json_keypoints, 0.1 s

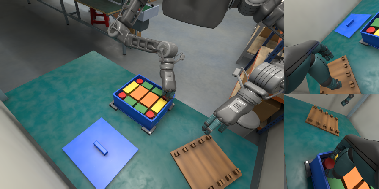R 418 79 90, -1 0 -100, 81 59 -1, 21, tips 14 21 124, 15 68 125, 6 45 62, -10 43 56. L 535 296 178, 0 0 -100, -90 44 0, 70, tips 15 -4 124, 24 -89 126, 7 -89 126, -10 -40 66. Base. Camera 922 167 630, -61 -27 -74, -48 87 8
{"right": {"points": [419.3, 79.9, 210.1, 401.0, 67.3, 90.4, 434.3, 91.5, 89.8], "thumb": [14.5, 20.5, 124.2], "index": [14.9, 68.3, 125.0], "middle": [6.3, 45.2, 62.4], "ring": [-10.2, 43.2, 56.0]}, "left": {"points": [534.9, 295.2, 298.0, 495.2, 315.4, 177.9, 575.5, 275.9, 178.1], "thumb": [15.1, -4.3, 124.4], "index": [23.7, -88.7, 125.6], "middle": [6.8, -88.9, 125.9], "ring": [-9.8, -40.4, 66.1]}, "base": [0.0, 0.0, 0.000]}

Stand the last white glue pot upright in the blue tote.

{"right": {"points": [419.5, 80.9, 208.4, 399.3, 66.8, 88.9, 435.2, 93.0, 88.0], "thumb": [14.5, 19.9, 124.2], "index": [14.9, 73.3, 125.0], "ring": [-10.2, 43.3, 56.0]}, "left": {"points": [535.0, 295.6, 298.3, 495.2, 315.9, 178.2, 575.6, 276.5, 178.4], "thumb": [15.2, -4.4, 124.4], "index": [23.6, -88.9, 125.6], "middle": [6.8, -89.1, 125.9], "ring": [-9.8, -40.4, 66.2]}}
